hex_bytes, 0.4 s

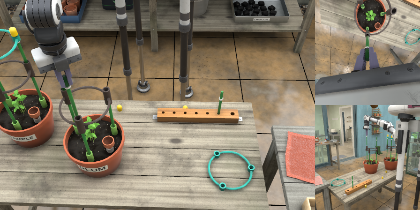R -273 684 675, 0 100 0, 89 0 46, 10. Base. Camera 1218, -2 76 65, 100 3 0

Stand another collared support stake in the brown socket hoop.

80680D912800800800FFD800800800
